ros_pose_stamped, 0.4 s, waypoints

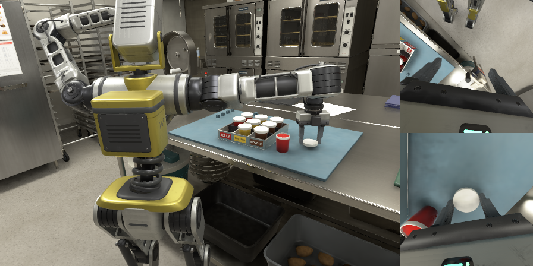R 296 -571 41, 0 0 -100, 10 -100 0, 58. L 256 114 347, 0 0 -100, 0 100 0, 110. Base. Camera -714 -312 465, 92 17 -36, 16 -99 -6
right_pose: {position: {x: 0.2958, y: -0.5707, z: 0.0411}, orientation: {x: -0.999, y: -0.050, z: 0.002, w: 0.000}}
right_gripper: {position: 0.0581}
left_pose: {position: {x: 0.2560, y: 0.1136, z: 0.3469}, orientation: {x: -0.001, y: 1.000, z: -0.001, w: 0.000}}
left_gripper: {position: 0.1100}
base: {forward: 0.0000, left: 0.0000, turn_left: 0.000}

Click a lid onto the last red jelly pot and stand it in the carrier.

right_pose: {position: {x: 0.2837, y: -0.5344, z: 0.1146}, orientation: {x: -0.999, y: -0.050, z: 0.002, w: 0.000}}
right_gripper: {position: 0.0482}
left_pose: {position: {x: 0.2557, y: 0.1138, z: 0.3470}, orientation: {x: -0.001, y: 1.000, z: -0.001, w: 0.000}}
base: {forward: 0.0001, left: 0.0000, turn_left: 0.000}
